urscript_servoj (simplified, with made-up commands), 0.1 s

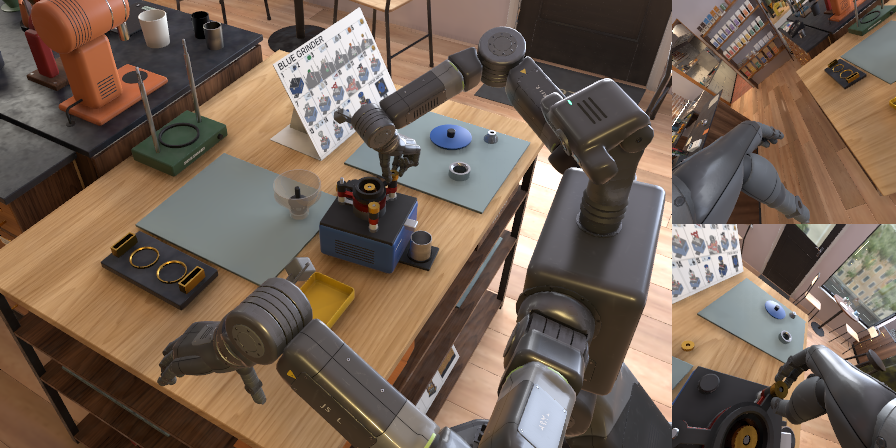R joints 118 34 -121 97 95 -107 157, 458 -274 188, 0 0 -100, -23 -97 0, 19, tips 15 28 125, 24 63 126, 6 62 126, -10 40 66, -21 39 59. L joints 11 110 18 93 107 -78 9, 398 488 408, 0 0 -100, -100 0 0, 96, tips 15 12 123, 21 -106 124, 4 -106 125, -13 -107 122, -28 -104 102. Torso joints 296. Base. Camera 27 858 1142, 34 -65 -68, -90 -44 -2
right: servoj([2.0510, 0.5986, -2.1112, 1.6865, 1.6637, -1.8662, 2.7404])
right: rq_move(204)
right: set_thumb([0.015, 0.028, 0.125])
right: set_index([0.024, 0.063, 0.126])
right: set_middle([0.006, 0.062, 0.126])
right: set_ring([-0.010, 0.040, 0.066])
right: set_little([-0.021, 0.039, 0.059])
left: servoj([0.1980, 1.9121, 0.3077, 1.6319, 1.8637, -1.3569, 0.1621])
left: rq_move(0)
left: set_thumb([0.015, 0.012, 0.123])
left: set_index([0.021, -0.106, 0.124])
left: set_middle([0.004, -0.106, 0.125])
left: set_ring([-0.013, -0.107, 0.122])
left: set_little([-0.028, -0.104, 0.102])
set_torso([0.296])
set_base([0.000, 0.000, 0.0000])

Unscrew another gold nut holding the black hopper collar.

right: servoj([2.0941, 0.6662, -2.1266, 1.8540, 1.4865, -1.7670, 2.4936])
right: rq_move(246)
right: set_thumb([0.016, 0.040, 0.122])
right: set_index([0.023, 0.061, 0.125])
right: set_middle([0.006, 0.059, 0.124])
right: set_ring([-0.010, 0.040, 0.065])
left: servoj([0.1990, 1.9116, 0.3072, 1.6338, 1.8627, -1.3570, 0.1632])
